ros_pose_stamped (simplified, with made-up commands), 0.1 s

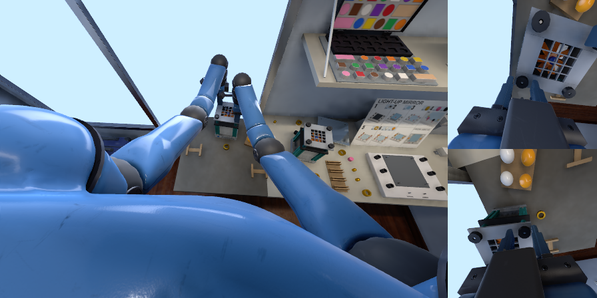R 614 92 218, -1 0 -100, -99 -17 1, 38. L 709 216 217, 0 0 -100, -99 -16 0, 38. Base. Camera 91 18 871, 43 12 -89, 28 -96 0
right_pose: {position: {x: 0.6143, y: 0.0916, z: 0.2178}, orientation: {x: 0.764, y: -0.645, z: -0.003, w: 0.001}}
right_gripper: {position: 0.0380}
left_pose: {position: {x: 0.7089, y: 0.2155, z: 0.2169}, orientation: {x: -0.762, y: 0.647, z: 0.000, w: 0.001}}
left_gripper: {position: 0.0379}
base: {forward: 0.0000, left: 0.0000, turn_left: 0.000}

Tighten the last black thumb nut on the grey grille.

right_pose: {position: {x: 0.6134, y: 0.0748, z: 0.2399}, orientation: {x: 0.764, y: -0.645, z: -0.003, w: 0.002}}
right_gripper: {position: 0.0780}
left_pose: {position: {x: 0.7032, y: 0.2330, z: 0.2392}, orientation: {x: -0.762, y: 0.647, z: 0.000, w: 0.001}}
left_gripper: {position: 0.0779}
